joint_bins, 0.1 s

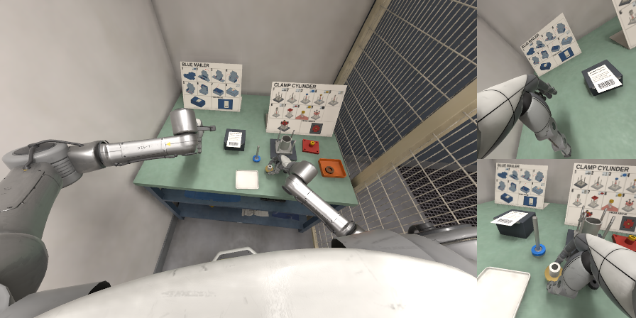R joints -3 32 -27 109 9 -47 68, 542 -246 43, 16 48 -87, 94 -33 -1, 22, tips 14 24 134, 17 77 135, 7 48 69, -11 46 60. L joints 59 41 -77 111 29 -79 88, 643 82 209, 0 0 -100, -100 0 0, 104, tips 9 10 133, 25 -112 135, 6 -113 135, -11 -113 131. Torso joints 867. Base. Camera 127 -12 756, 57 -9 -82, -16 -99 0

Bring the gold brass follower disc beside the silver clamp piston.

129 126 130 136 124 115 135 19 128 128 128 128 128 128 128 128 128 128 128 128 128 128 128 128 128 128 128 255 128 128 128 128 128 128 128 128 128 128 128 128 127 128 128 128
